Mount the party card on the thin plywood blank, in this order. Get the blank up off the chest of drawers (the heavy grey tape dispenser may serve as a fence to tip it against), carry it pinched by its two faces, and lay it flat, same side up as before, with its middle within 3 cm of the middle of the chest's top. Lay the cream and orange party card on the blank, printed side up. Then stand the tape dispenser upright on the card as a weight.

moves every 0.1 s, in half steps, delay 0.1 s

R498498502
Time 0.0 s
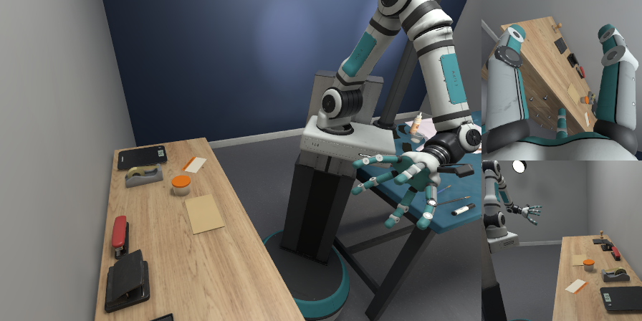C532 R585589358418537456452497588158t500410647i585472647m553573647r447573647l415472647e609490448

R498494502
R498484502e500486498
R498472504e502472498
R498460504e502462498
R498450502e498458504
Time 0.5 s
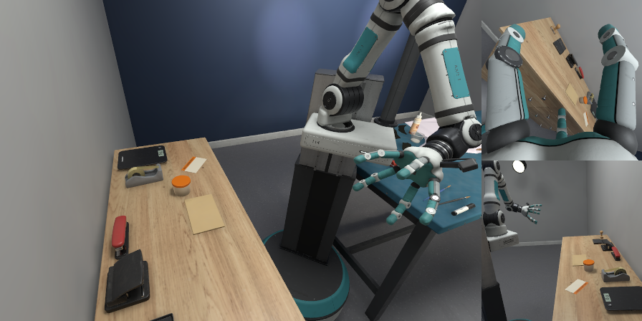C532 R585584358418537456452496588158t500410647i585472647m553573647r447573647l415472647e609485449

R498448502e498458504
R498452504e500458502
R498456502e500458500
R498458502e502460498
R498458502e502460498
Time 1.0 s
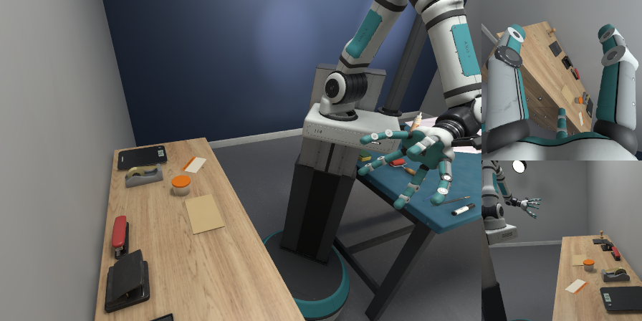C532 R585571358418537456452496588158t500410647i585472647m553573647r447573647l415472647e609473450

R498458502e502460498
R498458502e502460498
R498458504e502460498
R498458504e502458498
R498458502e502458498
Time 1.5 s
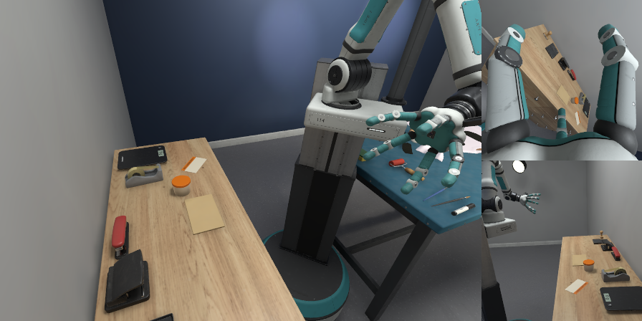C532 R585560358418537456452496588158t500410647i585472647m553573647r447573647l415472647e609462450

R498462502e504460494
R498472502e505466490
hold
hold
hold
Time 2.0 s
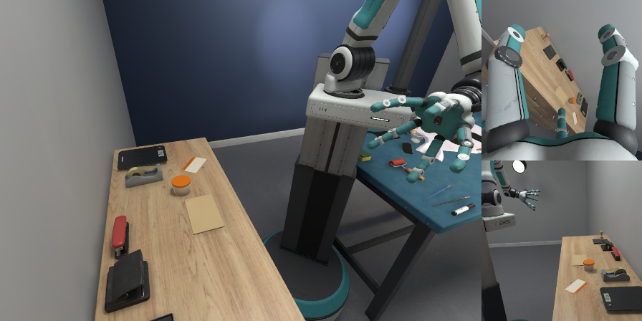C532 R585555358418537457452496588158t500410647i585472647m553573647r447573647l415472647e609455448

R498496504
hold
hold
hold
R496502502498502498500
R494506504498504494500
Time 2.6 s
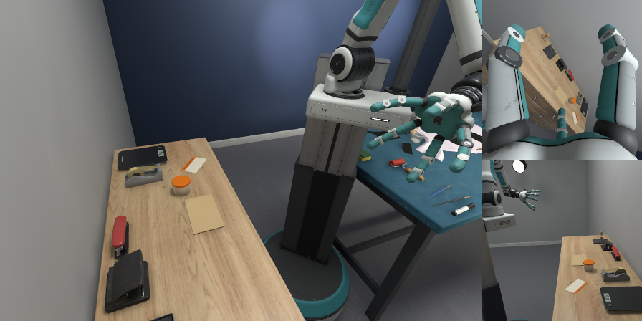C532 R585555358418537457452497588158t500410647i585472647m553573647r447573647l415472647e609455448

R490512507496506492500
R488516507493508490500
R486520507493510486500
R484524507491512482500
R480528509489516481500
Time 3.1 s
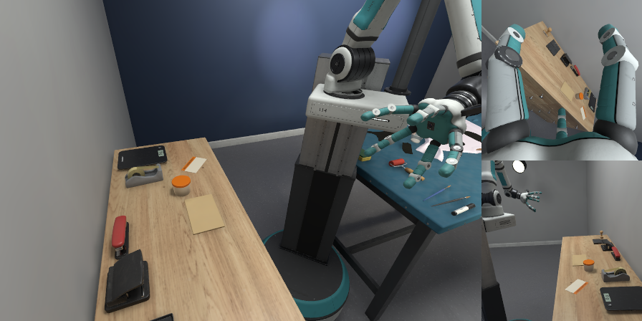C532 R582560359419544461460507591158t500410647i585472647m553573647r447573647l415472647e609456447

R481532513487518481500
R481538513485520477500
R477542513485524475500
R477542515483528473500
R477544517481530473500
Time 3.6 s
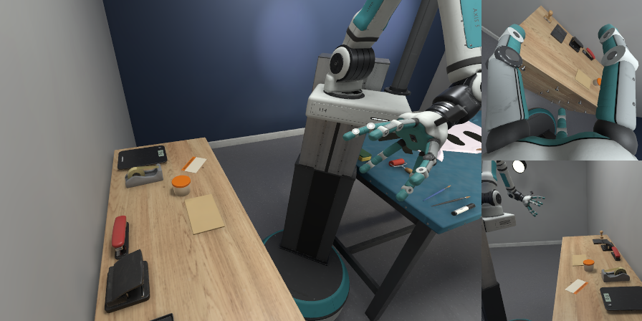C532 R577571362423556471484527595158t500410647i585472647m553573647r447573647l415472647e607457443

R477548519478532471500
R477552519478538469500
R479552519476542467500
R479552519474544467500
R479552521472548467500
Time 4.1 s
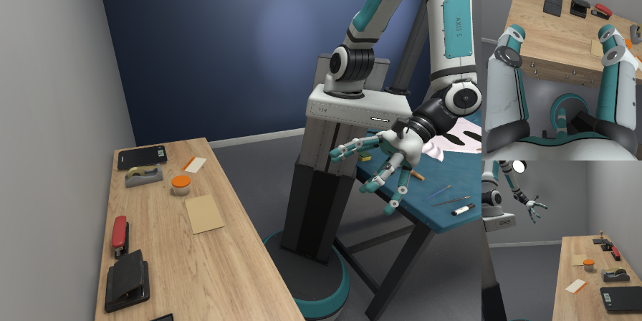C532 R571586367433572483528546584158t500410647i586472647m553573647r447573647l415472647e604459438

R481552521470554467500
R483552521470558467500
R483552519470560467500
R483550517468564468500
R485548515468568470500
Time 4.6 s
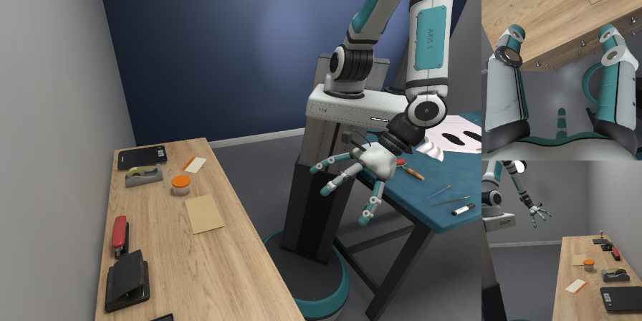C532 R567602372451587493579548539158t500410647i586472647m553573647r447573647l415472647e598462432

R485546513466570470500
R482544509466574470500
R480542507468578470500
R478538503468580472500
R476534501466582472500
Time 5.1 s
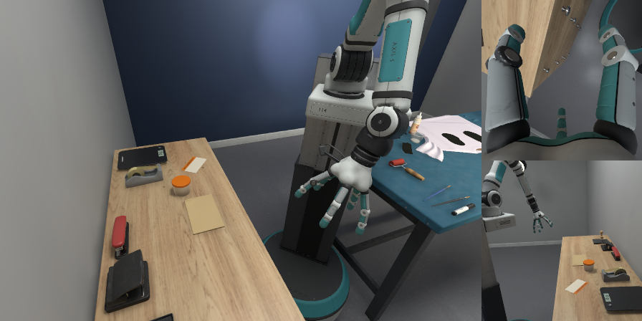C532 R563614373472596492590524462158t500410647i586472647m553573647r447573647l415472647e589465427

R472532499466584472500
R468528500468586472500
R464526496469586474500
R458522496469588474500
R454520496469588474500
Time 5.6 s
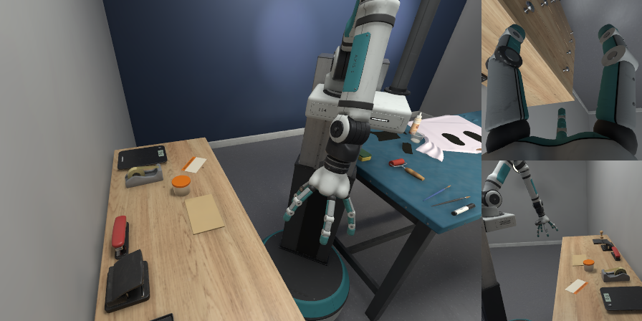C532 R554622371486597480533485407158t500410647i586472647m553573647r447573647l415472647e578469425

R448516497469588474500
R442514499469586476500
R436510501469586476500
R430508504469586476500
R426506510469584476500
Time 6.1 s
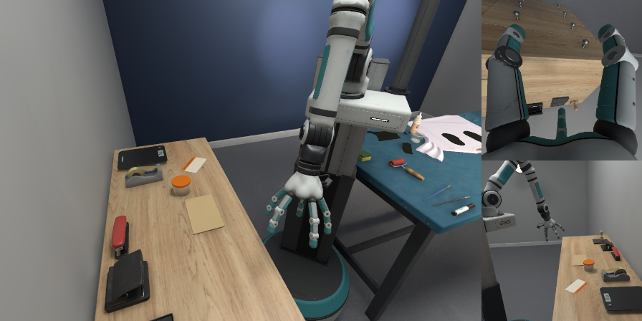C532 R538626370485592463450461423158t500410647i586472647m553573647r447573647l415472647e566474424

R425504514469582478500
R425504520467580480500
R423502524467578482500
R421502530467574482500
R422500532467572484500
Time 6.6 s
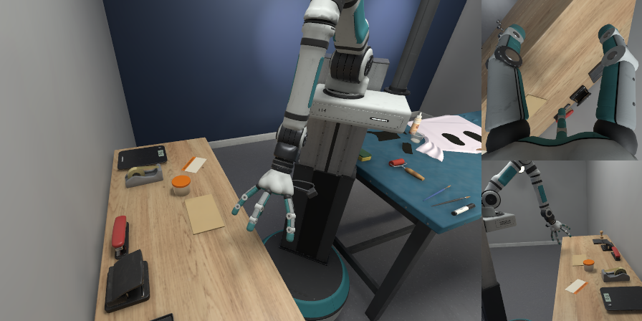C532 R517627375470583453408462492158t500410647i586472647m553573647r447573647l415472647e555478427

R424498538467570486500
R428496542467566488500
R430498546469562490500
R434498547469558490500
R438496549470554492500
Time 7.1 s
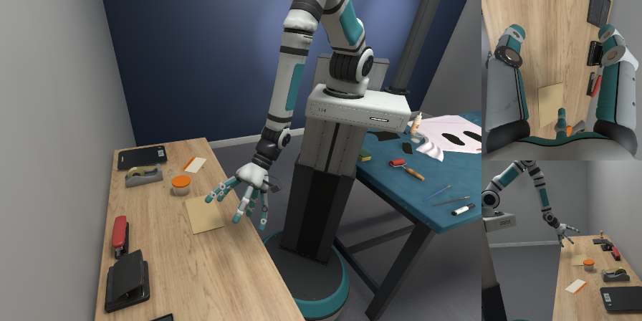C532 R497627386451574453419482556158t500410647i586472647m553573647r447573647l415472647e546482431

R443494551470552494500
R449494553472548495500
R453496551474544497500
R459496550476540497500
R462496548478538499500
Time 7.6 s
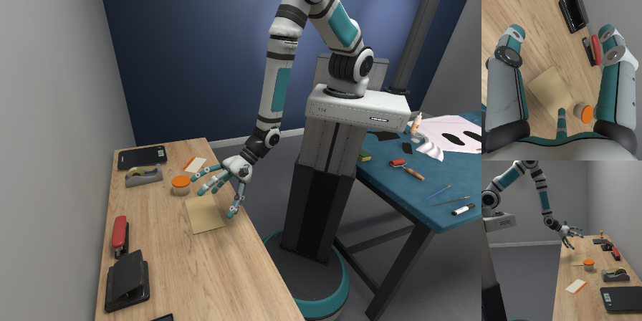C532 R482626400435565460451505587158t500410647i586472647m553573647r447573647l414472647e539485436

R468494544480534499500
R472494539482528501500
R476496537484524501500
R480498533486522501500
R485496527490518501500
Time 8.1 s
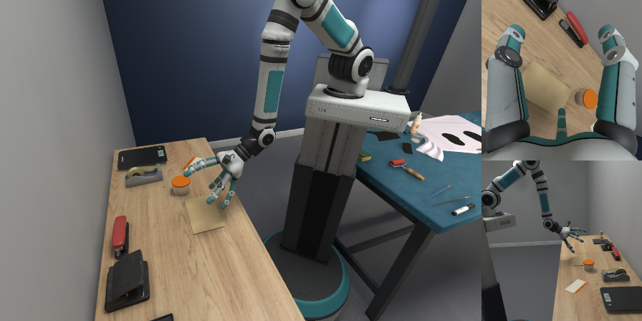C532 R474625410426559468475521595158t500410647i586472647m553573647r447573647l414472647e535487439

R489496523492514500500
R493496516494510500500
R497498510496506500500
R498498506
hold
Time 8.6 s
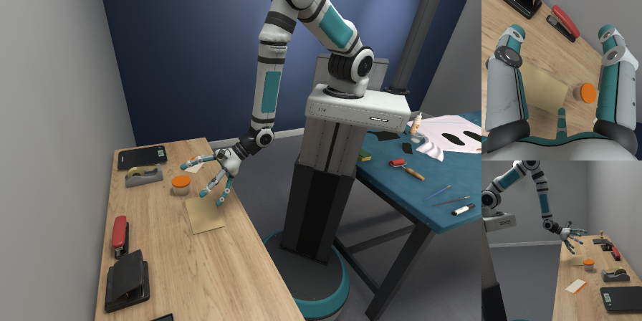C532 R472625414424558471483525595158t500410647i586472647m553573647r447573647l414472647e534488440

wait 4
R504496502
hold
hold
R500498502
R490502499
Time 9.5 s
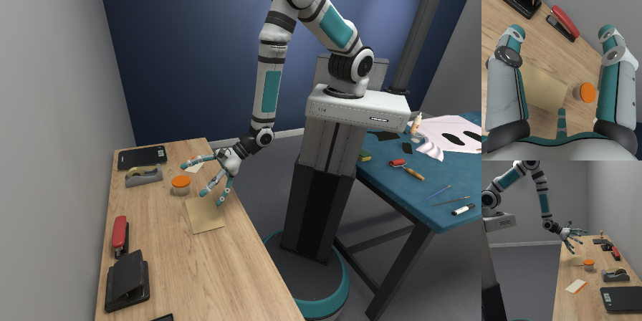C532 R472624414424558471483525595158t500410647i586472647m553573647r447573647l414472647e534488440

R478510493
R455520484
R439528479
R429530476
R427532476
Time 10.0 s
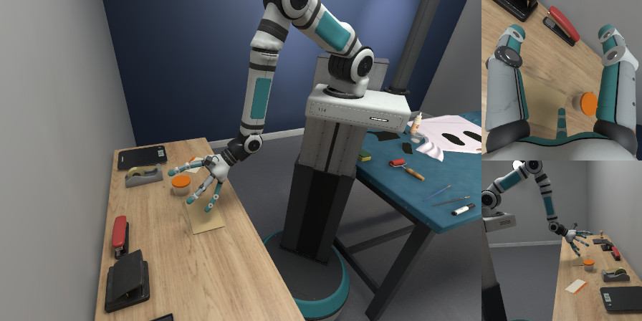C532 R458631409424558471483525595158t500410647i586472647m553573647r447573647l414472647e529496439

R433532477
R445532481
R467532488
R486532495
R496526500
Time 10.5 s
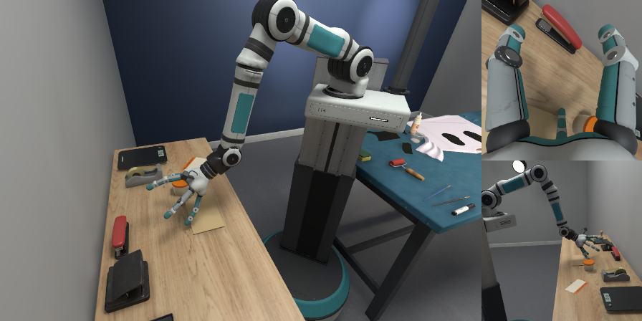C532 R446640404424558471483525595158t500410647i586472647m553573647r447573647l414472647e524508438

R500520502
R504514502
R504508500
hold
R500506500r496500499l497501499
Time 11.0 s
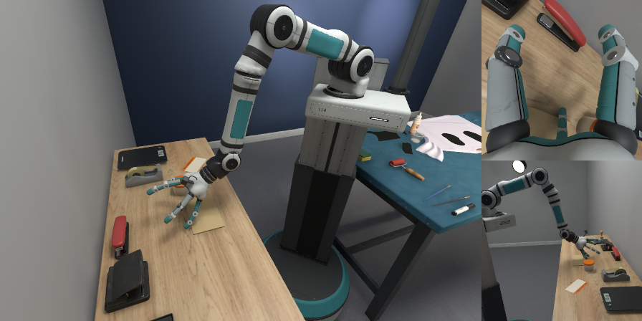C532 R446643404424558471483525595158t500410647i586472647m553573647r450573647l418471648e523510438

Rl495501499
Rr495500499l495501498
R502504502r494500499l494502498
R508502504498502504500
R516498507498504502500l493502498
R535496518500508502500r493501498
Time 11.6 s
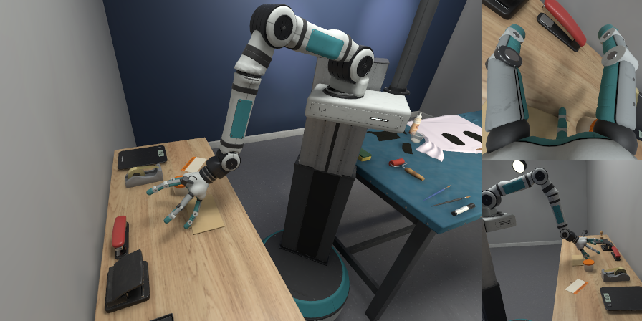C532 R446643405423558471483525595158t500410647i586472647m553573647r450572648l417472647e523510437

R554496529500514502500
R566498535500518500500l495501498
R570500536500522500500l496501498
R572500532500520500500r497502498
R574500528500516500500r498503498
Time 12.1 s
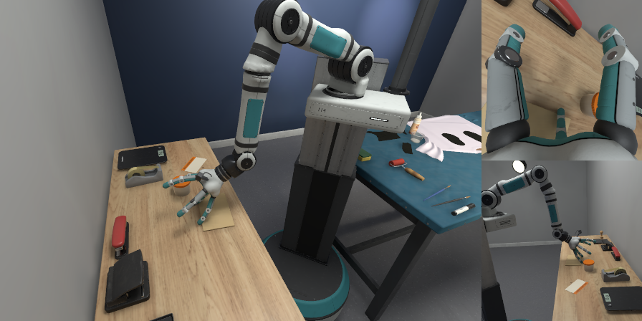C532 R460642412420557483498526597158t500410647i586472647m553573647r445572647l413473646e528506433

R571500522500510500500l498500499
R569500516
R557500511r499502499l499500500
R542500508
R528500507l500500499
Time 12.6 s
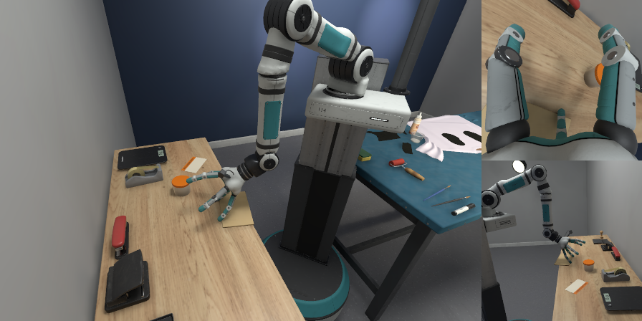C532 R477642416419558487503526597158t500410647i586472647m553573647r446574646l413473646e532504427

R520498507r499501500l500500499
R512488505
R508476504r499500500l501499501
R526472505r501499501
R555476509r502498501
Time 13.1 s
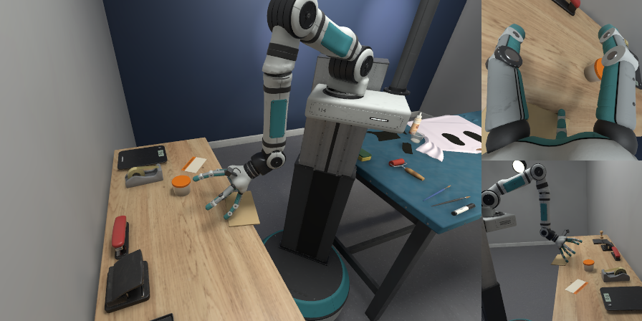C532 R481639417419558487503526597158t500410647i586472647m553573647r445574646l413472646e534501427

R579484514
R595492515
R603498517502500498500
R599502517
R583514516
